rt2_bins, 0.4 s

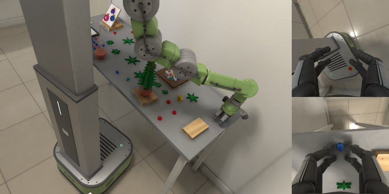R 365 -589 797, 2 9 -100, -97 23 0, 20, tips 18 -18 146, 18 18 146, -18 19 147, -18 -19 146. L -29 273 519, -33 -26 -91, 54 74 -41, 50, tips 18 33 147, 18 -33 147, -18 -33 147, -18 33 147. Base. Camera -480 -608 1630, 59 34 -73, 62 -78 13

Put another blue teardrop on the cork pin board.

0 128 128 128 128 128 128 231 128 131 128 128 125 128 128 124 128 128 132 128 128 128 128 128 128 128 153 128 128 128 128 128 128 128 128 128 128 128 128 128 128 128
